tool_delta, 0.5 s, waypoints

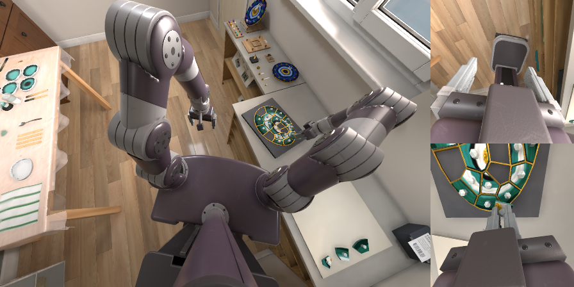R 476 742 339, -16 97 17, 76 1 65, 12. L -59 622 345, 0 100 0, 99 0 -17, 94. Base. Camera 1587, 0 93 36, 100 0 0

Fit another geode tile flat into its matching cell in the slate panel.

R600512536509501461488 L500500500500500500500 B500500500
